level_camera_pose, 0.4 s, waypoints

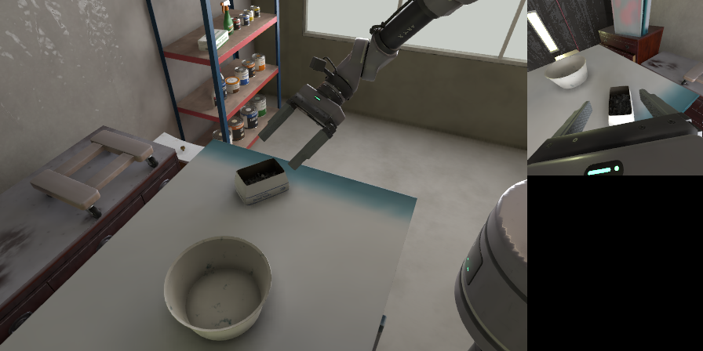R 8 471 610, -73 53 -44, -55 -6 83, 103. Camera 1874, -4 67 74, 100 5 0
R502618403427553456445494583103

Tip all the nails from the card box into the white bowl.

R500622402423550462456500590103
